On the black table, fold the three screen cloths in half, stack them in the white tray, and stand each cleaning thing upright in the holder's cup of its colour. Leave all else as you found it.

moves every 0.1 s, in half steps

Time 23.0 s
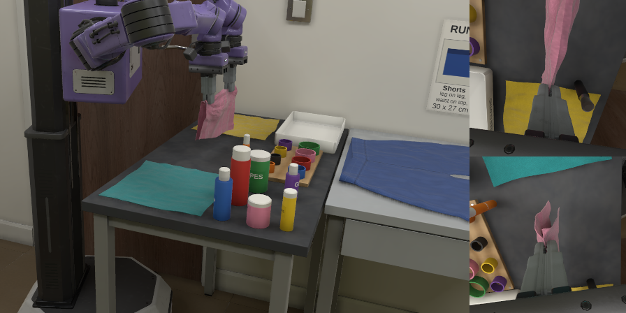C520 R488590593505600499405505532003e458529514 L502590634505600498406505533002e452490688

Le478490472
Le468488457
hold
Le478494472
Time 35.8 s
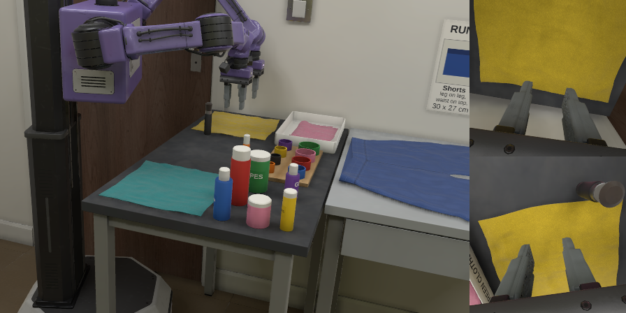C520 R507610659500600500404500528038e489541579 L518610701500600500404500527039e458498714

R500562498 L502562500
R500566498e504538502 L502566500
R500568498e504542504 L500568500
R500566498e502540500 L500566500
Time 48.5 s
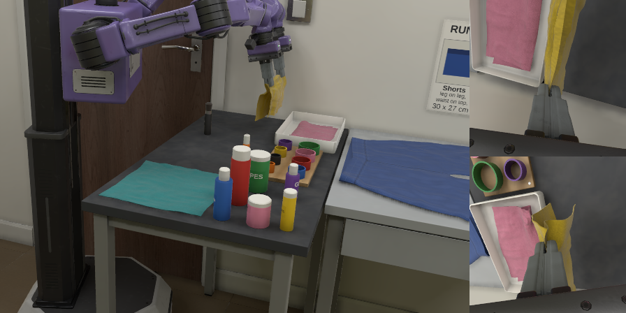C520 R533588651523597493407525528002e487530578 L545588693523597493407524529002e459498712

R593498470492500477500e503514508 L593498470494500477500
R593502470492500477500e503516510 L593502472494500477500
R593506470492500477500e505520512 L593506472494500475500
R593506472494500477500 L593506472492500475500
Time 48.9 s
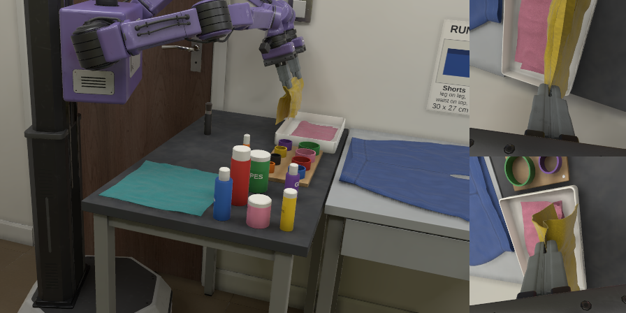C520 R549588646535593489411537527002e487533579 L561588688535593489411537528002e465504710

R593506472494500477500 L593506472492500475500
R591508470494500477500 L593506472492500477500
R591508470494500477500 L593508472494500477500
R593506470494500477500 L593508472494500477500
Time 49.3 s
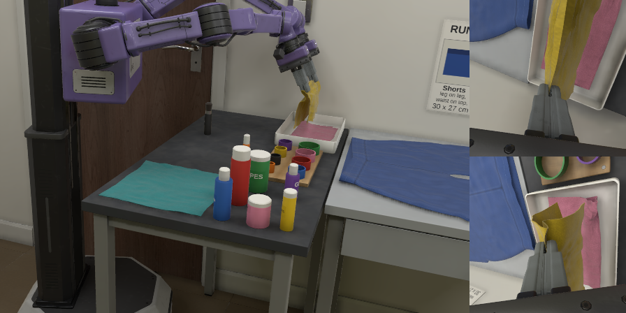C520 R561589643544589487415546526002e488536582 L573589684544589486415546526002e472511708

R593506470492500477500e502532526 L593508472494500477500
R591506472492500477500 L589506472494500477500
R579506475494500479500 L579506475494498479500
R562506481495500484500 L564504482495498484500
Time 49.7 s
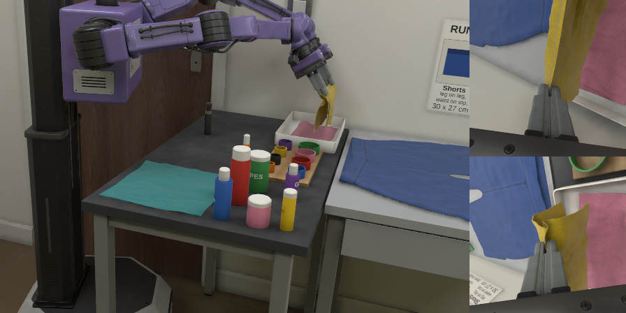C520 R576590638554582483421557524002e488540586 L588590680554582483421557524002e478520704

R541502488497500488500 L541502488
L523500494499500494500
hold
hold
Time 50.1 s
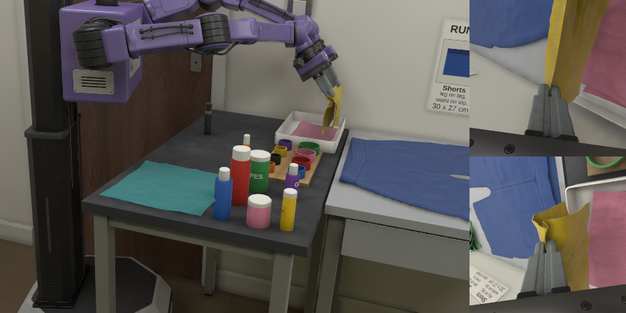C520 R580590637558580483424560523002e488542588 L592590679557580483423560524002e481524702

hold
hold
hold
hold
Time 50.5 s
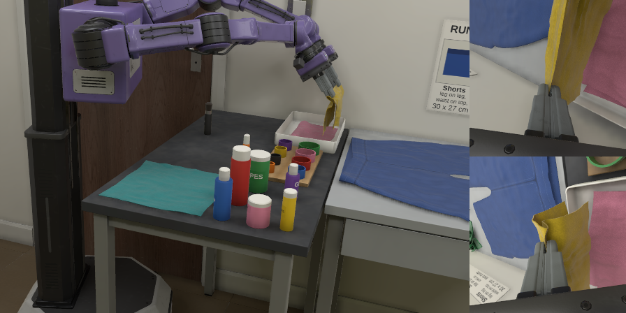C520 R580590637558580483424560523002e488542588 L592590679557580482423560524002e481525702

hold
hold
hold
hold
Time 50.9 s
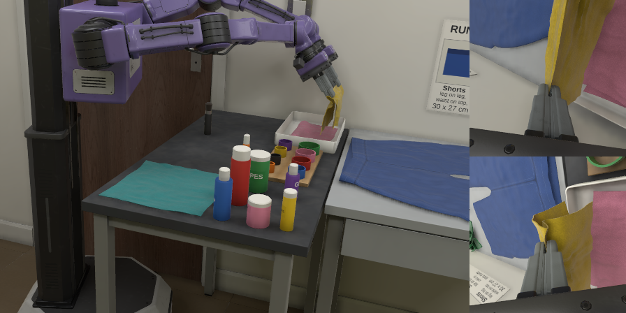C520 R580590637558580483424560523002e488542588 L592590679557580483423560524002e481525702

hold
hold
hold
hold
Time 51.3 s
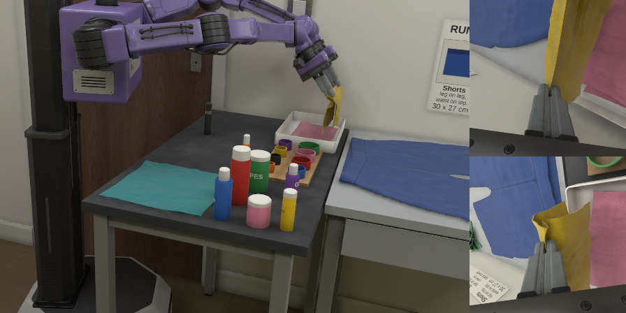C520 R580590637558580483424560523002e488542588 L592590679557580483423560524002e481525702

hold
hold
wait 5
R502506498 L502504498500500498500
R506512497 L508512499
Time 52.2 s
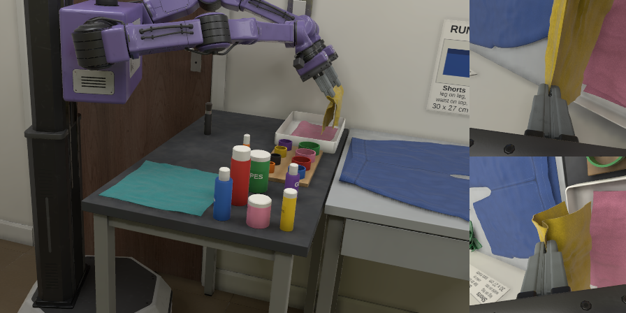C520 R580590637558580483424560524002e488542588 L592590679557580482423560524002e481525702

R514524495498500498500 L514522495498500496500
R519532494 L518532496
R516538495 L516538495498498496500
R510542497 L510540497
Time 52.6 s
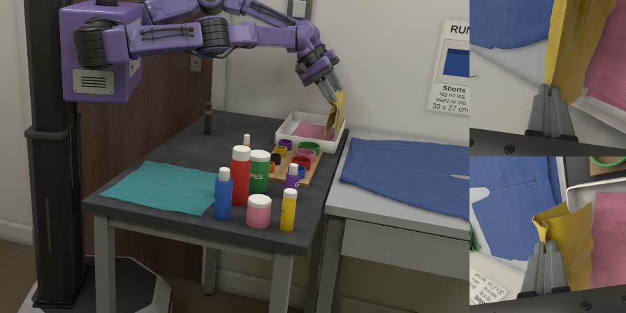C520 R582594636558579482424561523002e487545590 L595594678558579482424561523002e483529701

R496538502 L496538502
R479534506500500502500 L481534506502500502500
R467530509502500504500 L469530511502500504500
R461526511501500506500 L461526513501500508500
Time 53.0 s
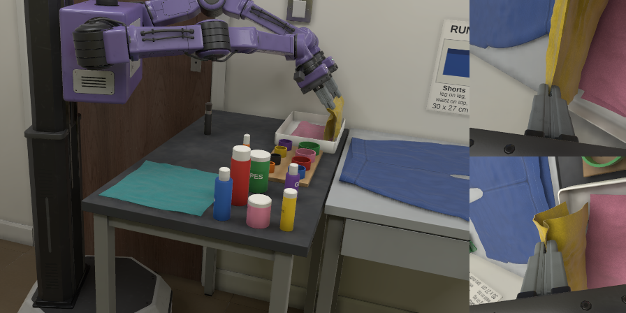C520 R581600637558580482424561523002e488546590 L593600678558579483424561523002e483529701

R459526510503500508500e506500474 L459526512501500508500
R459526510503500508500 L459526512503500510500
R459528512503500510500 L459528512503500510500
R461530511503500510500 L459528512503500510500
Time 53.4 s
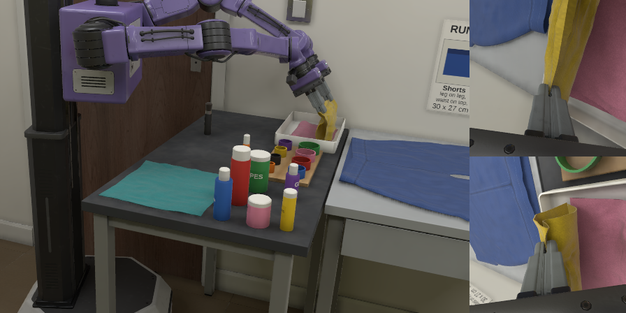C520 R574604639555582484421557524002e489546586 L587604680555582483421557524002e481525703

R459530512503500510500 L459530512503500510500
R461530513503500510500 L461530513503500510500
R461532511503500510500 L463532513503500510500
R463532511503500512500 L463532511503500510500e495494510
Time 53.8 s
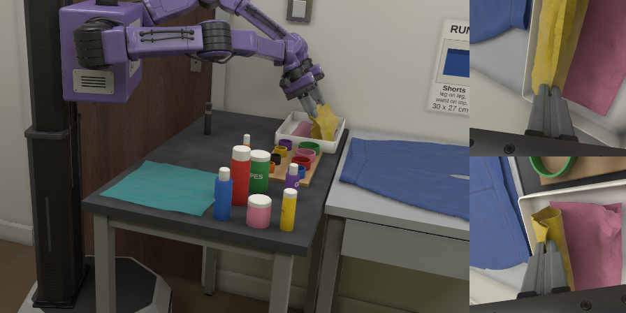C520 R569608640551585485419553525002e489546584 L582608682551585484419553524002e480523704

R463534511503500512500 L463534511505500512500e497498510
R463534511503500512500 L463534511505500512500e497498508
R463534511503500512500 L463536511505500512500
R463536509503500512500 L465536511503500512500
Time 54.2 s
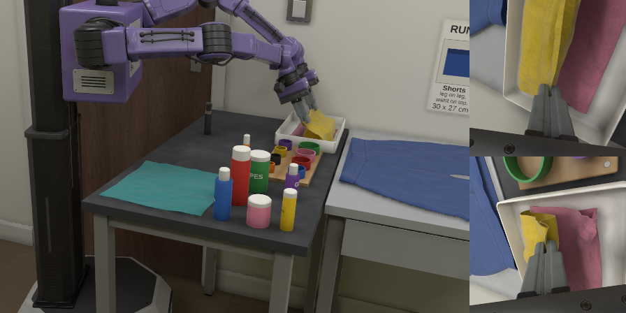C520 R563614642545588486415547525002e489548584 L576614684545588486416547526002e480523706

R465536511503500512500e501520494 L465536511503500510500
R465536509503500510500 L465536513503500510500
R465536511503500510500 L465536513503500510500
R465534511503500510500 L465534511503500510500
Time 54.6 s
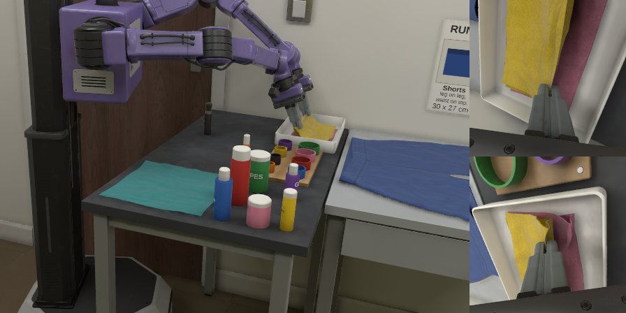C520 R558619644540591488413541526002e490550583 L570619685540591488413542526002e480523706

R469530509 L469528509
R475522506501500506500 L473522508503500506500
R484514505
hold
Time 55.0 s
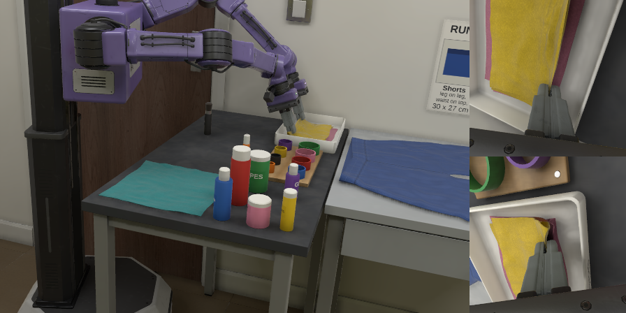C520 R554623645536593489411538526002e490551583 L566623687537592489412538527002e479523706

hold
R498500500
hold
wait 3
R500500500500500500520 L500500500500500500520
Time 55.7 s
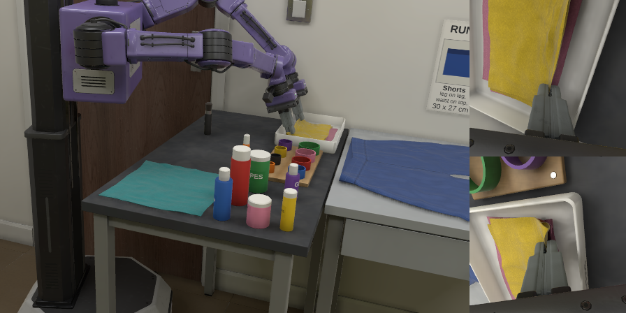C520 R553624645536593489411538526002e490551583 L566623687536593489412538527002e479523706

hold
hold
hold
R496490500 L496492502
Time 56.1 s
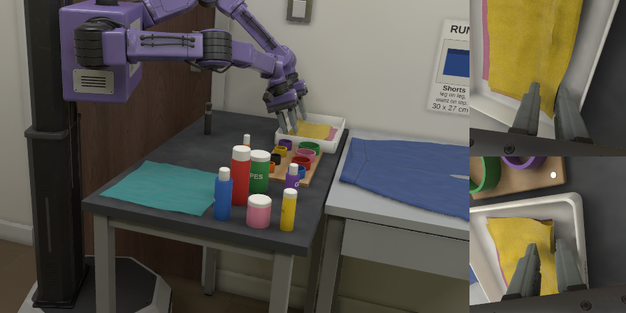C520 R553624645536593489411538526022e490551583 L566623687536593489412538527022e479523706

R492476501 L490478503
R484452505 L484454505500498500500
R473428508502502502503e499460484 L473430508500498502503
R467410509502500502507e498450480 L467410509500498504507
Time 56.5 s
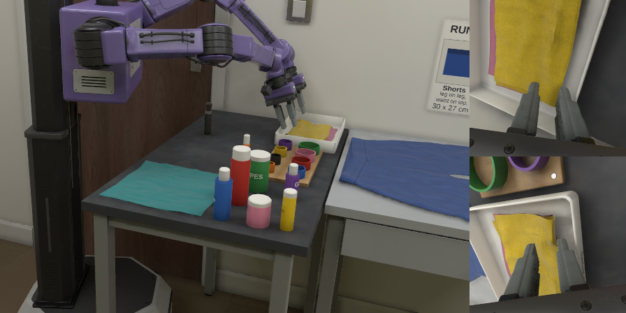C520 R551618645536593489411538527025e490548581 L564618687536592489411538527023e477518707

R463400511503500506500e497448484 L463400511501500508500
R459398506503500508505e495444484 L461398507503500510505
R453400504503500510500e492444477 L458400498503500512500
R443412489505508512500e491442467 L456412480505506512500
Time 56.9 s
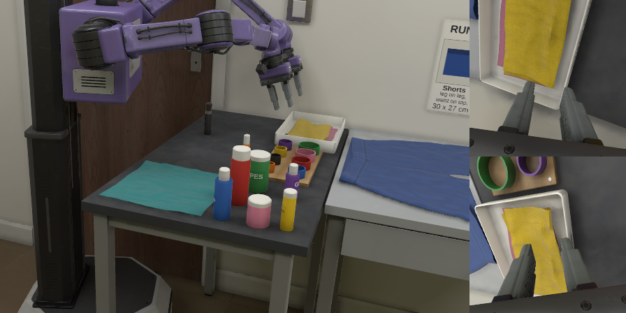C520 R544602647532594491410533528034e489540578 L557602688532594490410533527034e470508708

R432428474507518515500e490446455 L454428456507518513500
R423450457509530515500e489450441 L452450431509530513500
R417468444509536515500e488456433 L453468414511536513500
R415482436509540515500e485460422 L456482404511538515500
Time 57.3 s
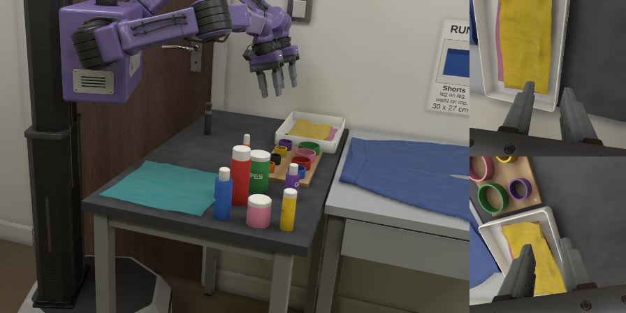C520 R533593641525597491413526541034e488532570 L551594679525596491413526541034e466502706

R412490432509540515500e481464420 L457490398511540515500
R412494430511540515503 L457492396511540513503
R410496430511540515500 L455494394511540513500
R410496430511540515500 L455494394511540513500
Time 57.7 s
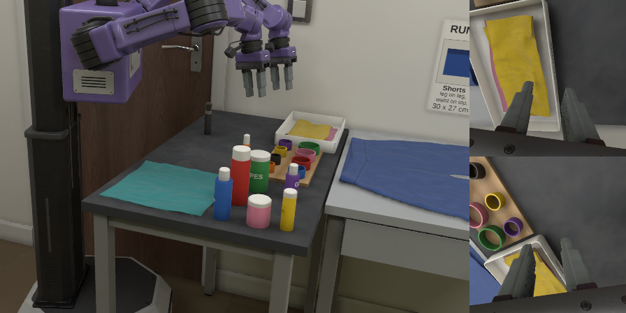C520 R520592631516598493421517559034e485526558 L544592663516598492421517559037e466502699

R410496430509540513500e467474419 L455494396509538513500
R410496432509540515500e463478418 L455494396509538513500
R412496432509540515500e461484418 L457494398509538513500
R412494432511540515500e455488416 L457492396509540513500
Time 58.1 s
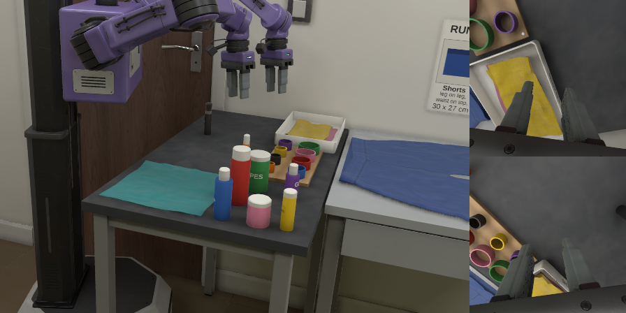C520 R507591620508600495434509575037e479522545 L538592647508600495434509575037e467503691

R412494432511540515500e449490415 L457492396509540513500
R417496438509538513500e451494421 L460494404509536511500
R430496448507532511500 L465496419507530511500
R449498463505524508500 L475496442505522507500
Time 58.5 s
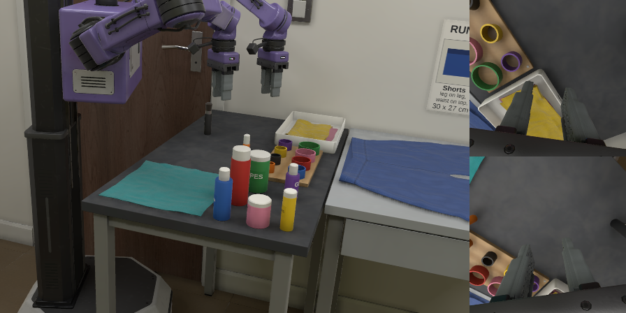C520 R495590611502600499449502586037e472521533 L532590633502600499449502586037e469506683

R470500479
R485500491 L493500485502506502500
hold
hold
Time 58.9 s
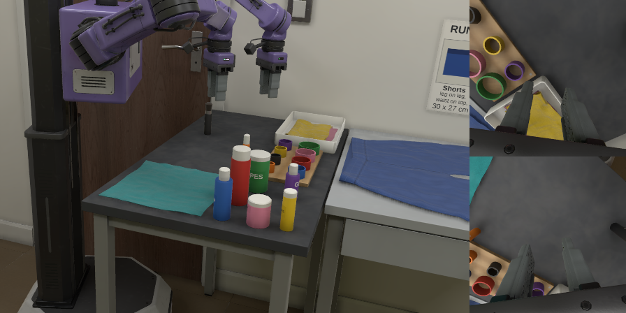C520 R492590609500600500453500588037e469521530 L531590630500600500452500588037e469507680

hold
hold
B500500497
B500500490
B500500478
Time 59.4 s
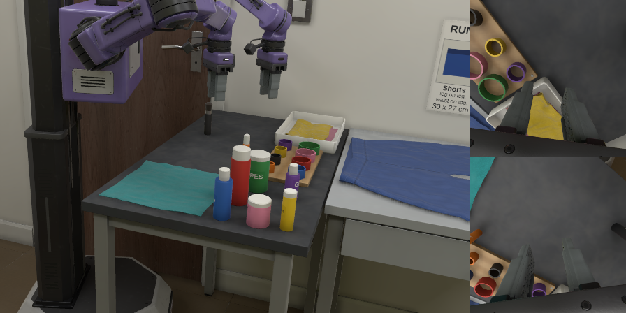C520 R492590608500600500454500589037e468521529 L531590628500600500453500588037e470507679

L500498498 B500500465
R498500496 L498498496 B500500453
B500500444
L498500496 B500500436
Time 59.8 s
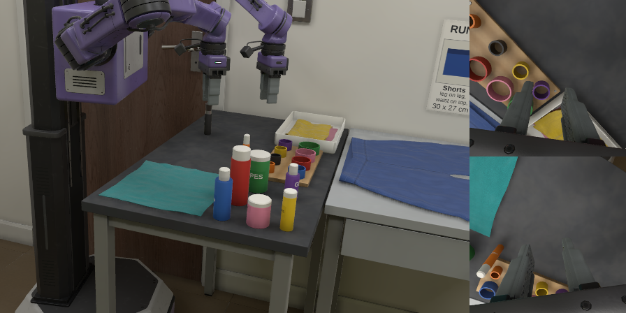C520 R489590597500600500465500594037e455521521 L529590613500600500464500593037e475507670

B500500429
B500500423
B500500419
B500500416
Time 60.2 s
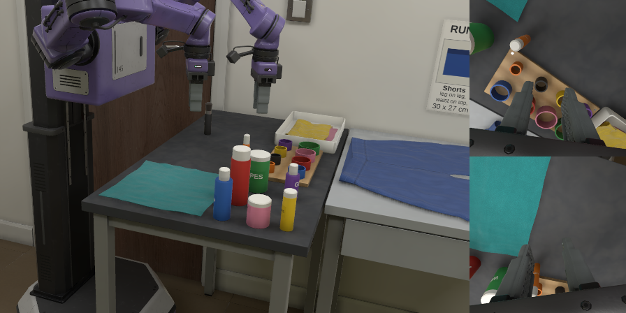C520 R478590576500600500488500599037e431521512 L521590581500600500487500599037e481507653

B500500416
L498498500 B500500418
B500500422
R500500500 B500500426
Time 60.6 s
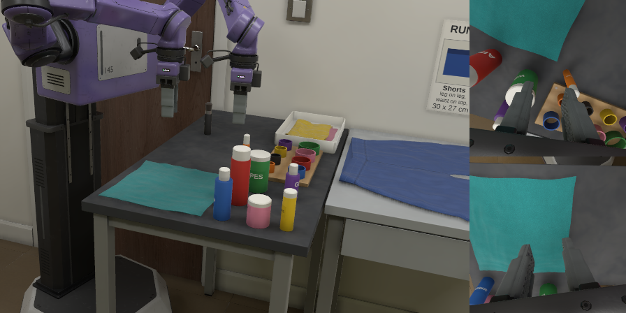C520 R463590559500600500512500599037e402521507 L506590555500600500510500599037e484507633

B500500433
B500500441
L502500502 B500500451
B500500462
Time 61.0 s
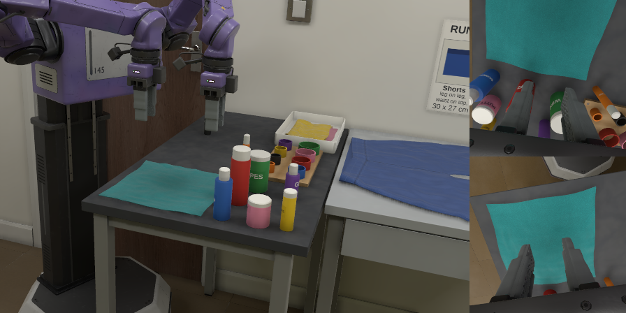C520 R450590550500600500527500596037e380521509 L492590538500600500526500596037e483507618

R502500502 B500500474
L504500502 B500500486
R504500502 L504500502
hold
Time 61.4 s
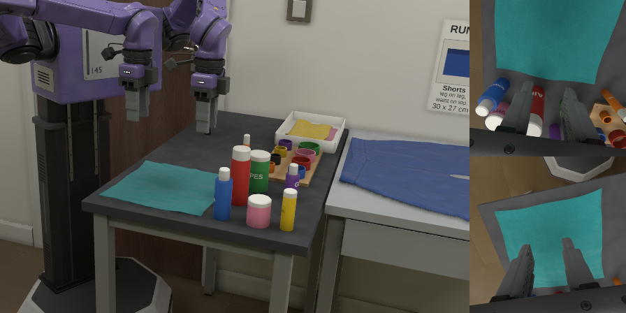C520 R448590548500600500531500595037e374521510 L489590535500600500530500595037e482507614

L502500502
hold
hold
hold
R500512500 L500512500
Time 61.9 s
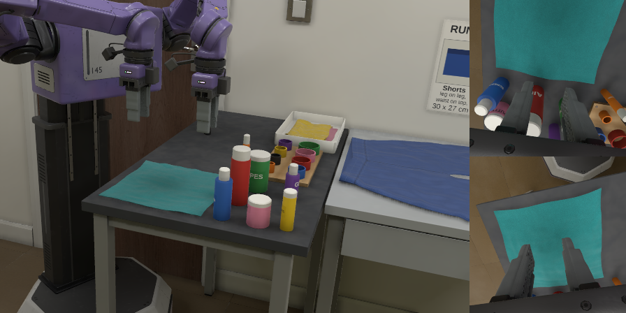C520 R448590548500600500531500595037e375521510 L489590535500600500530500595037e482507614

R500526500 L500526500
R500548500 L500548500
R500564500 L498566500
R498576500e517536487 L498578498
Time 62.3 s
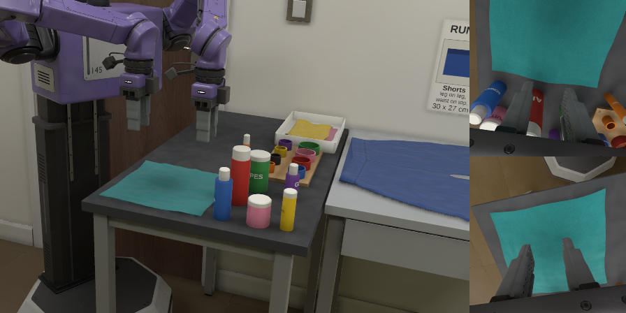C520 R448596548500600500531500595037e376523509 L489596535500600500530500595037e483509613

R498582500e517540485 L498582500500502500500
R498584500e521542488 L500582500
R498584502e519542488 L498582500
R498584502e521542490 L498584500
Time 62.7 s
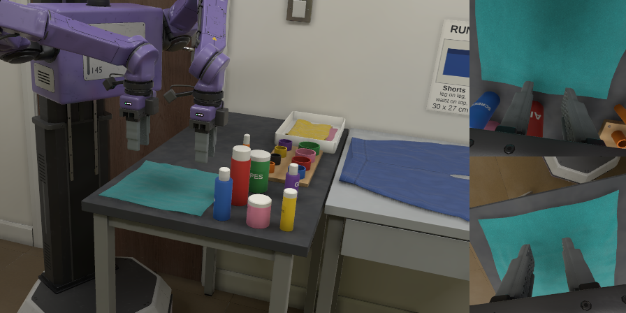C520 R448610548500600500531500595037e379529507 L489610535500600500531500595037e483514609

R498584502e523542492 L500584498
R500584500e521542492 L500584498
R500582500e523544494 L498582498
R500570500 L498572500
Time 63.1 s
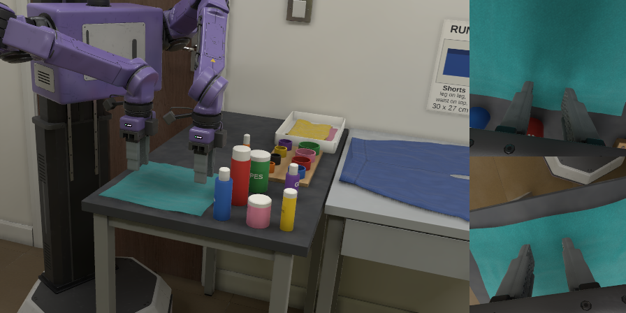C520 R448621548500600500531500595037e382535506 L489621535500600500531500595037e484520605

R498556500 L498556500
R498536500 L498536500
hold
hold
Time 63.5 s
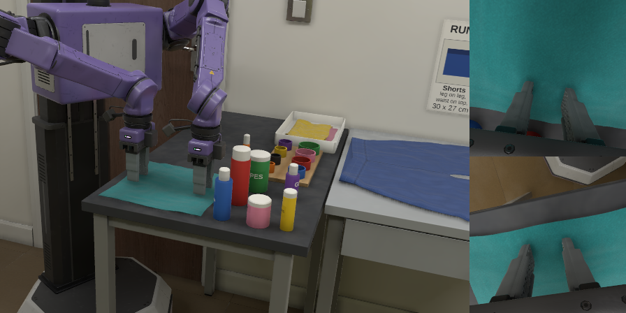C520 R447628548500600500531500595037e384539505 L489628535500600500531500595037e484525603

R500502502 L500502502500502500500
hold
hold
L500500500
R502502500 L502502500
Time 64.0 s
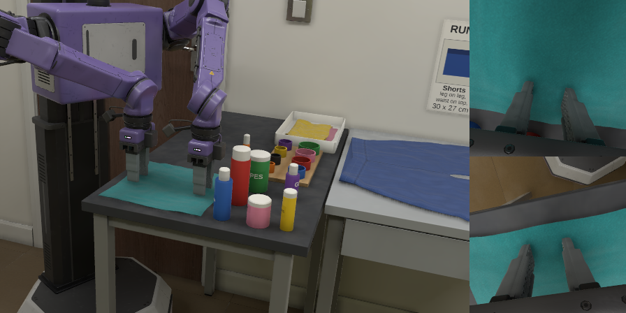C520 R447628548500600500531500595037e384539505 L489629535500600500531500595037e484525603

R502504500 L502504498
R502506500 L502506500
R502508500 L502508500
R500508500 L502508500
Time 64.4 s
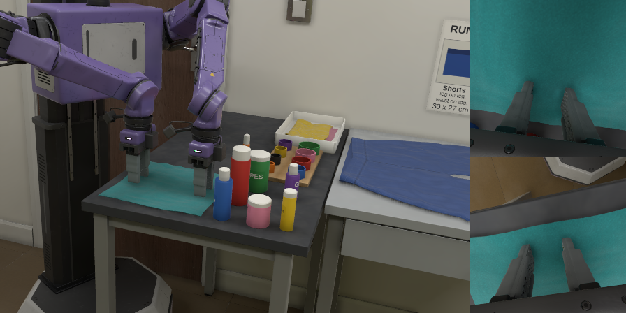C520 R448629548500600500531500595037e385539505 L489629535500600500531500595037e484525603

R500508500 L500508500
R500508500 L500508500
R500508500500500500496 L500508500500500500495
R500508500
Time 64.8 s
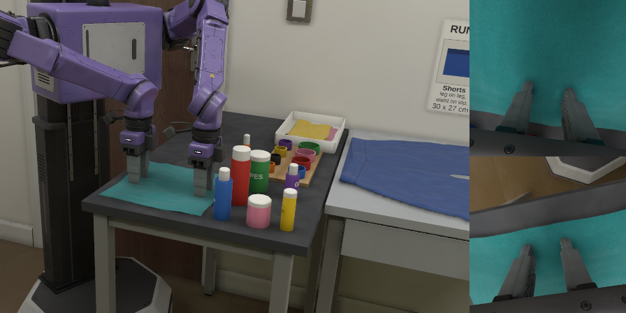C520 R448630548500600500531500595034e385540505 L489630535500600500531500595032e484526602

R500508500500500500497
hold
R500506498500502500495 L500506500500500500494
hold
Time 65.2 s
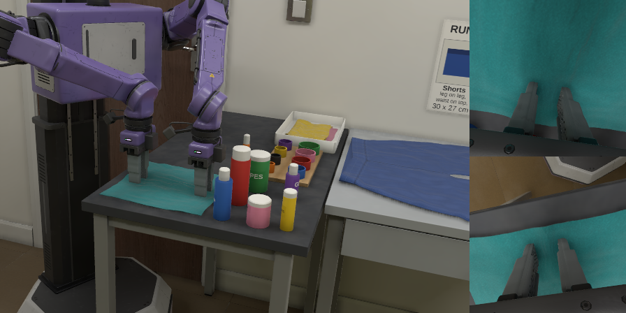C520 R448630549500600500531500595027e385540505 L489630535500600500531500595027e484526602

R500504498500500500494 L500506500500500500494
hold
R500506498500500500494 L500508500500500500494
hold
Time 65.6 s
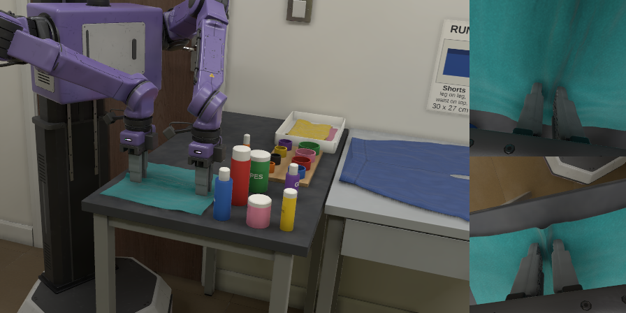C520 R448630549500600500531500595017e385539505 L489630535500600500531500595016e484526602

R500504498500500500494 L500506500500500500494
hold
R500506498500500500497 L500506498500500500496
hold
